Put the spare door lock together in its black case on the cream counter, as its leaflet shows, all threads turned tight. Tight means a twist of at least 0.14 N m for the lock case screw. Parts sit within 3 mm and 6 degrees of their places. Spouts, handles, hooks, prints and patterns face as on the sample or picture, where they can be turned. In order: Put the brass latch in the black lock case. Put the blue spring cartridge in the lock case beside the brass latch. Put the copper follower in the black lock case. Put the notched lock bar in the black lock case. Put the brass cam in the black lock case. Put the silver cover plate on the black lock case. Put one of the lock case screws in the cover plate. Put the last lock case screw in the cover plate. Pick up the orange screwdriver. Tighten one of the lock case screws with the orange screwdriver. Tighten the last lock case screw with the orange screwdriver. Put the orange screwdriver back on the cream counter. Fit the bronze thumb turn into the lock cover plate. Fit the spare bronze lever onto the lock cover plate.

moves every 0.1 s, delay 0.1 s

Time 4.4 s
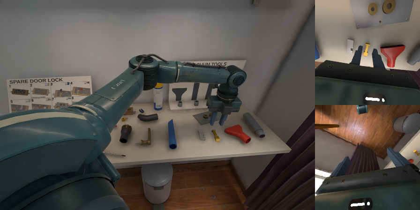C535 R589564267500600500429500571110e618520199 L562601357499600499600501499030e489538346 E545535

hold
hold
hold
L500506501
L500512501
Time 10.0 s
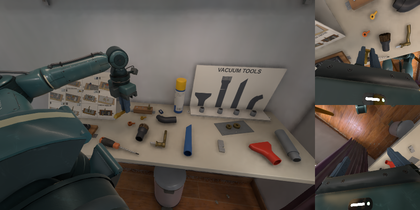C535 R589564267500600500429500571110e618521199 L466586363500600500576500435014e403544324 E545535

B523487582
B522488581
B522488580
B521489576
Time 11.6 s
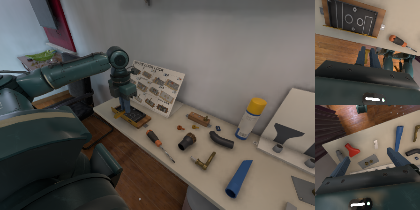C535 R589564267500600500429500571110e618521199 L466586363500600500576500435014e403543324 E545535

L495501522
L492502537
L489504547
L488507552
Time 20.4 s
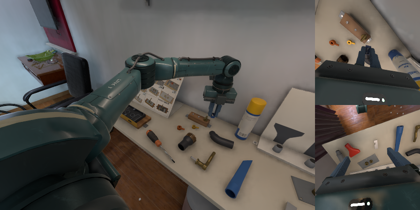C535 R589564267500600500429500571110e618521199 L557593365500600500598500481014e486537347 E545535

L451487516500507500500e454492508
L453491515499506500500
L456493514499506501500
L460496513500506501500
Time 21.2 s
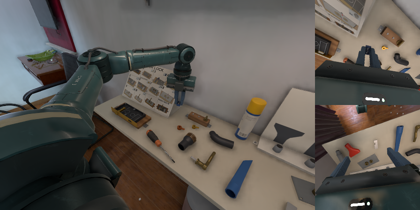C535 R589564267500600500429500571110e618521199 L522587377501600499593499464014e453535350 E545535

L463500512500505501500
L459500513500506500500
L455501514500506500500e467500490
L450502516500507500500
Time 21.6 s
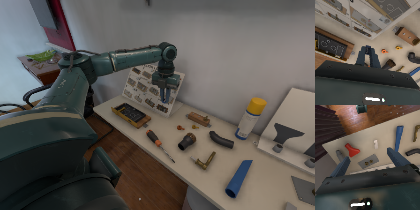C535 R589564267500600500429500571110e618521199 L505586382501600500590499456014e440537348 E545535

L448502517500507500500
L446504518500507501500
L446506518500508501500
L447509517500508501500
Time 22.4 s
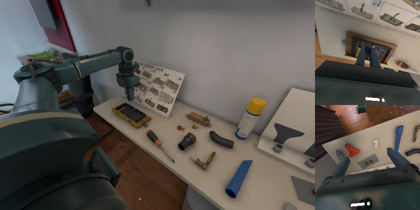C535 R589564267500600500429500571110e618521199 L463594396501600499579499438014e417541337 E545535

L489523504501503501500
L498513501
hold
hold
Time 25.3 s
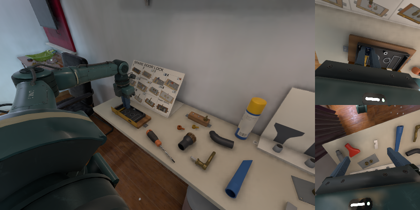C535 R589564267500600500429500571110e618521199 L458607397502600500576498435014e415543336 E545535

L500501500
L500501500499500500510
L500501500500500500505
hold
hold
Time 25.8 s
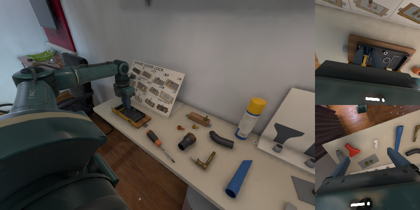C535 R589564267500600500429500571110e618521199 L458607397502600500576498435020e416543336 E545535

hold
hold
L500489500500501500500
L503477499500504500500
L512466494500511500500
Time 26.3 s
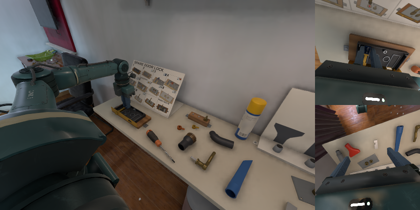C535 R589564267500600500429500571110e618521199 L458604397502600500576498435019e415542336 E545535

L523463488500519500514
L536469482500524500500
Re500500500 L545478477500526501500e513492509
L550487475500526501500
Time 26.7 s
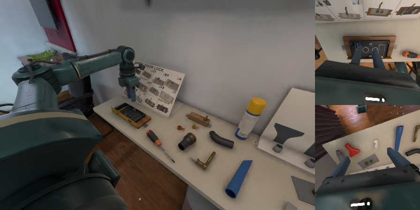C535 R589564267500600500429500571110e618521199 L470591392502600500555499416033e417541337 E545535

L551492474500526500500
L551498473499526500500
L551500473499525500500
L551501473500525500500
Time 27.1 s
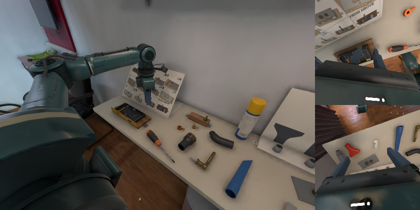C535 R589564267500600500429500571110e618521199 L491588381500600499520499402033e425539341 E545535

L551503474500526499500e531496513
L550507474500525499500e533496512
L550512474500525500500e536496511
L545520477500525500500
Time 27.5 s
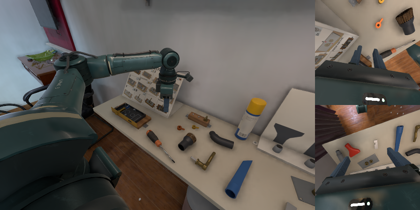C535 R589564267500600500429500571110e618521199 L512590369500600499483499401033e438537347 E545535

L537527481499523500500
L522529488499517500500
L510524495500510500500
L502514500
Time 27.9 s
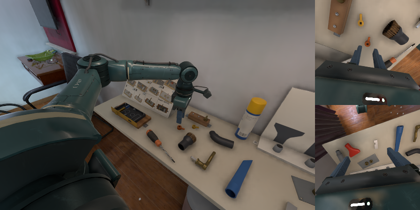C535 R589564267500600500429500571110e618521199 L525600363499600499456498410033e451539350 E545535

L500505500500501499500
hold
hold
L499506500
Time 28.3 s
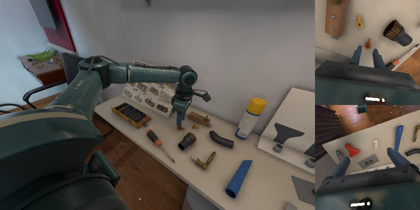C535 R589564267500600500429500571110e618521199 L525602363500600499454499411033e451540350 E545535

L499513500501500500500
L499516499
L500515499
L500513500500501500500
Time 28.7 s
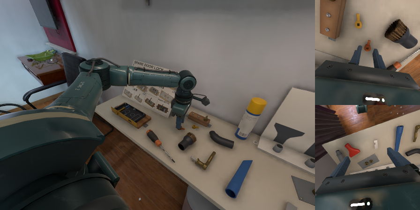C535 R589564267500600500429500571110e618521199 L525607362500600499454500411033e451542350 E545535

L500511500
L500507500
hold
hold
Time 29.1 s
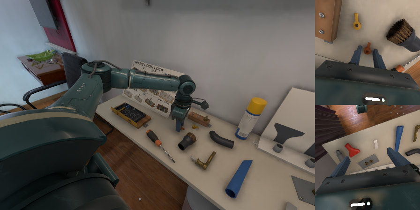C535 R589564267500600500429500571110e618521199 L525611362500600499453500412033e451543350 E545535

L500500500500500500482
hold
hold
hold
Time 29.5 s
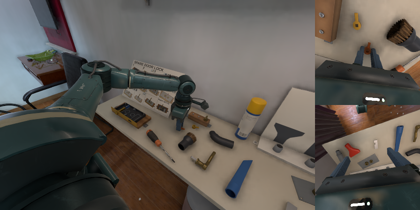C535 R589564267500600500429500571110e618521199 L525611362500600500453500412020e451543350 E545535

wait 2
L500489500500499500500
L499478500500496500500
L497470501500485500500
L494469503500473500500e491486498
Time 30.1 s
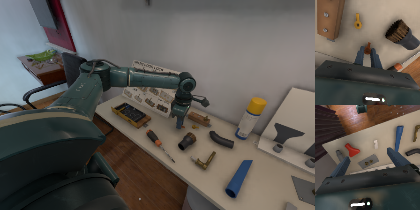C535 R589564267500600500429500571110e618521199 L525607362500600500455500411019e451542350 E545535

L487469506500465500500
L481472508500464500500
L476476509500464500500
L472482511500464500500
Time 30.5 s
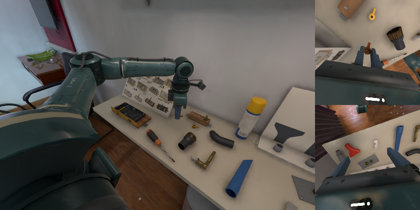C535 R589563267500600500429500571110e618520199 L520594365500600500498500400019e446537349 E545535

L469487512500464500500
L467490513500464500500
L467493513500464500500e476497491
L467495513499463500500
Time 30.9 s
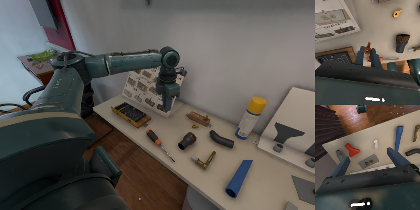C535 R589563267500600500429500571110e618520199 L507587369501600500548500412019e435537346 E545535

L466497513500463500500
L466499513500464500500
L467500514500465500500
L467501514500465500500
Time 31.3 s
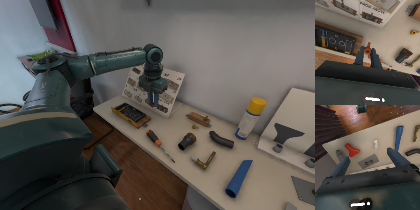C535 R589564267500600500429500571110e618521199 L493586375501600500586499449019e425538342 E545535

L466502514500464501500
L466503513500464501500
L466505513500464500500
L467507513500464500500
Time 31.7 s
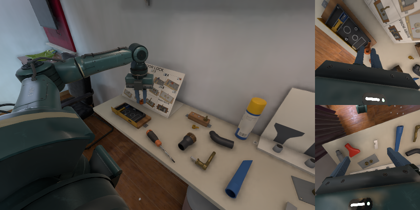C535 R589564267500600500429500571110e618521199 L479587381500600499600500498019e418540337 E545535

L468509513500464500500
L470513512500464500500
L475519510501465500500
L480524507500467500500
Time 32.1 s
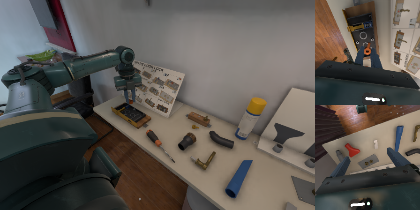C535 R589564267500600500429500571110e618521199 L466591386501600499588500548019e412541333 E545535

L489524504500477500500
L495520502500487500500
L500511500
hold
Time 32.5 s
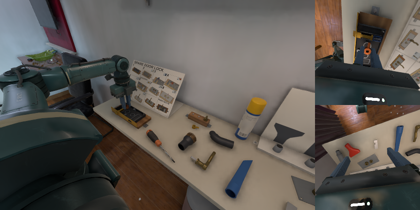C535 R589564267500600500429500571110e618521199 L460601388500600499565500576019e410542332 E545535

L501500500500500500500
L500500500
L500501500
L500506500
L499512500
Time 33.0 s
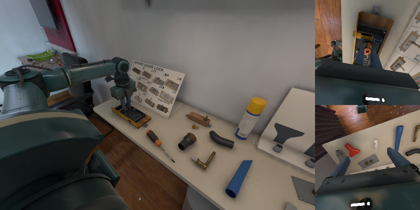C535 R589564267500600500429500571110e618521199 L460602388501600499565500576019e411542332 E545535

L499513500
L500510500
L500505499
L500503500
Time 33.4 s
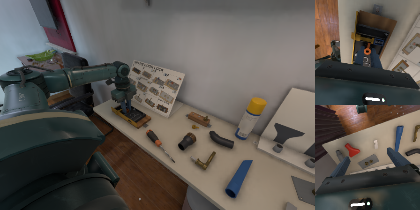C535 R589564267500600500429500571110e618521199 L460606388501600499565500576020e411542332 E545535

hold
hold
L500501500500500500510
L500501500500500500507
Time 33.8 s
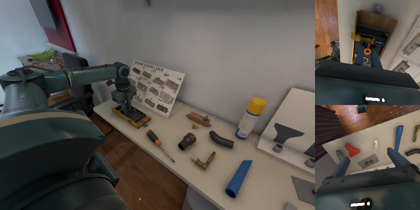C535 R589564267500600500429500571110e618521199 L460607388501600499565500576019e411542332 E545535

hold
hold
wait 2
E493501
E471503
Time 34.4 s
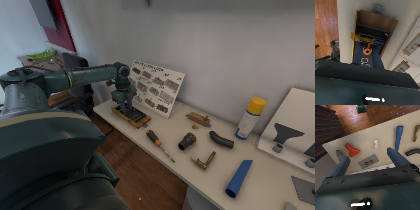C535 R589564268500600500429500571110e618521200 L460607388501600499564500576026e410542332 E544535

E439506
E405510
E377512
E360514
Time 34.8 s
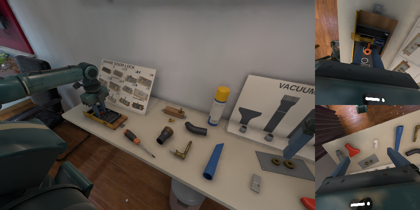C537 R576563289500600500414500550110e622520231 L421606373501600499543500590026e388542306 E530537

E357514
E369513
E393511
E428507
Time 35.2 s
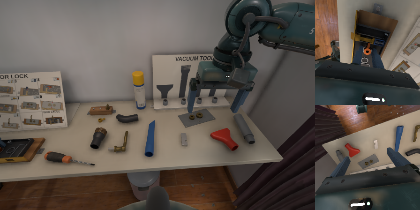C540 R531562322500600500400500495110e601519299 L355605307501600500486500599026e364541233 E497540

hold
hold
hold
hold
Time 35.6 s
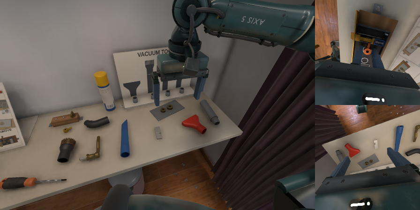C541 R513562327500600500403500476110e586519316 L343605279501600500468500595026e366540208 E486541

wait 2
R499501501500500500460 L500498500
R494508504500500500460 L500490500
R488517508500501500460 L500479500
R482529513500501500460 L500466500
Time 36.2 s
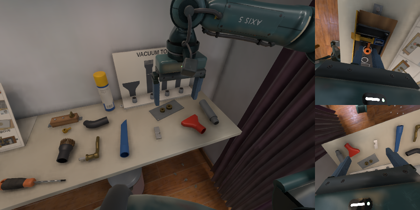C541 R512563328500600500403500476098e585519317 L343603279501600500468500595026e366540208 E486541

R478538516500502500460 L500459500
R478546516500502500460 L500464500500500501500
R480549514500502500461e481518510 L500474500
R485550510501502500500 L500487500
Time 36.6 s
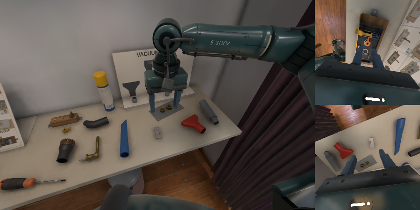C541 R504578334500600499402500478062e577526322 L343588279500600500468500595026e366539207 E486541

R490549507
R495539504
R498527502500501500500
R499512500
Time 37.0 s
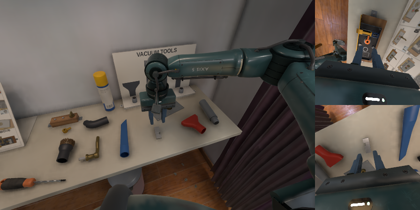C541 R499597337501600500402501480032e572534325 L343585279500600500468500595026e366539207 E486541

hold
hold
hold
hold
R500506500
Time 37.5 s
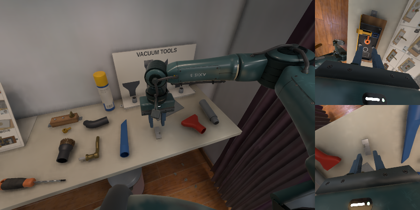C541 R499601337501600500402501481032e572535325 L343585279500600500468500595026e366539207 E486541

R500513500500500501500
R500517500
R501516500
R500514500
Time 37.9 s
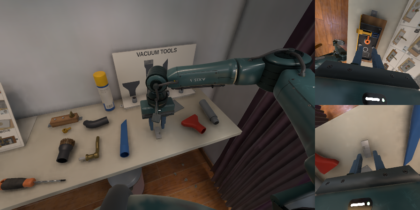C541 R499606337500600500402500481032e572538325 L343585279500600500468500595026e366539207 E486541

R500511500
R500506500
hold
R500500500
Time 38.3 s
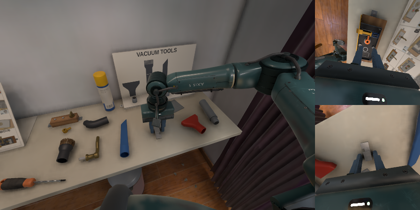C541 R499609337500600500402500481032e572540325 L343585279500600500468500595026e366539207 E486541

R500500500500500500468
hold
hold
hold
hold
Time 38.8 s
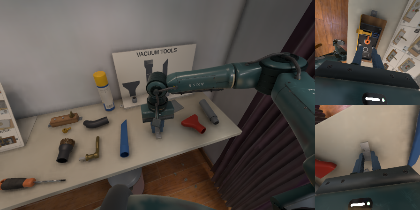C541 R499609337500600500402500481020e572540325 L343585279500600500468500595026e366539207 E486541

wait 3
R500490500500501500500
R500480500500504500500
R499475500500515500500
R497478498500527500500
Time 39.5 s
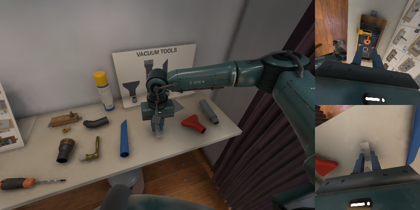C541 R499606337500600500401500483020e572538325 L343585279500600500468500595026e366539207 E486541

R495479497500533500500
R492480496500535500500
R489482495500536500500e490486501
R487484494500536500500e489486501
